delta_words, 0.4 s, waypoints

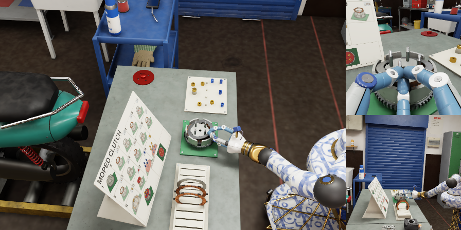R 147 1125 855, -82 11 57, 54 50 68, 2, tips 0 -8 146, 7 3 146, -10 6 146. Base. Camera 1212, -1 76 65, 100 1 0

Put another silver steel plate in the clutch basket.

R right 2 down 4 near 2 tipnear 6 tipright 9 open 11t500493500i506504500m494503500 B500500500
